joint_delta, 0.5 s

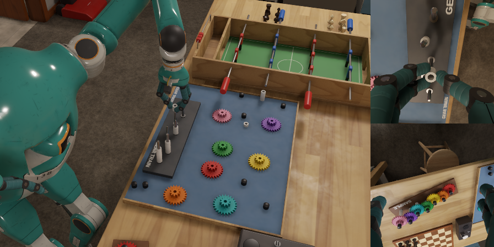R joints 125 110 -53 133 130 -91 -38, 334 -250 251, 16 23 -96, -17 96 20, 126, tips 0 -75 146, 12 74 147, -12 74 147. L joints 90 118 -52 140 -68 82 -115, 325 333 107, 1 0 -100, -96 -28 -1, 6, tips 0 13 146, 12 -10 147, -12 -10 147. Torso joints 362. Base. Camera 855 -462 952, -38 61 -70, 85 53 0

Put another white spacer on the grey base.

L467499471511460452500494t500497498i500503499m500502499 B500500500
